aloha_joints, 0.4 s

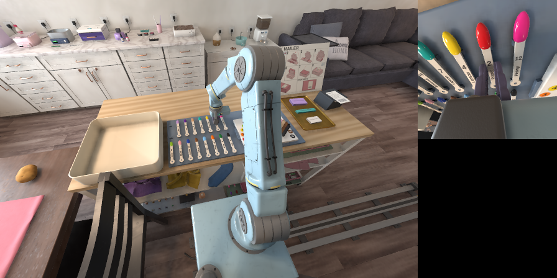R joints 5 37 11 101 -23 50 -4, 580 18 33, -1 0 -100, 1 -100 0, 11. Torso joints 427. Camera 14 169 608, 61 -13 -78, -20 -98 0
[0.096, 0.654, 0.186, 1.757, -0.394, 0.876, -0.070, 0.15, 0.427]

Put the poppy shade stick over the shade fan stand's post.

[0.126, 0.630, 0.221, 1.759, -0.423, 0.908, -0.097, 0.00, 0.427]
